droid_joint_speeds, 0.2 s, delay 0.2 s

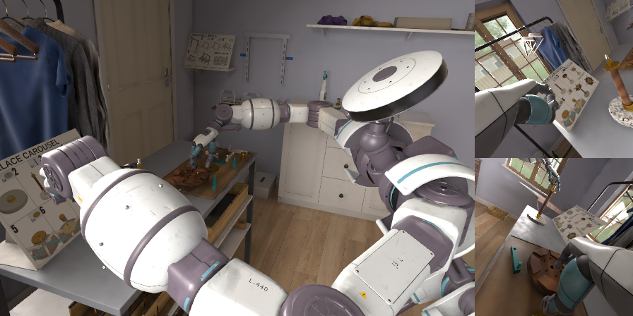R joints 102 86 -68 97 125 -53 -53, 690 -506 877, 15 15 -98, 63 75 21, 44, tips 21 12 152, 22 98 147, 8 55 93. L joints 124 50 -70 85 98 -53 -13, 912 201 1064, 24 -23 -94, -66 67 -33, 0, tips 45 -96 117, 40 -136 150, 7 -49 81. Torso joints 288. Base. Camera 538 864 1469, 0 -93 -37, -100 -1 4

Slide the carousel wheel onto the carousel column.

[-0.02, 0.00, -0.01, 0.00, 0.01, 0.02, -0.02, 0.75, 0.001, 0.005, -0.006, 0.000, 0.000, 0.000, 0.000, 0.000, 0.000, 0.00, 0.00, 0.00, 0.00, 0.00, 0.00, 0.00, 1.00, 0.000, 0.000, 0.000, 0.000, 0.000, 0.000, 0.000, 0.000, 0.000, 0.000, 0.000, 0.000, 0.00]
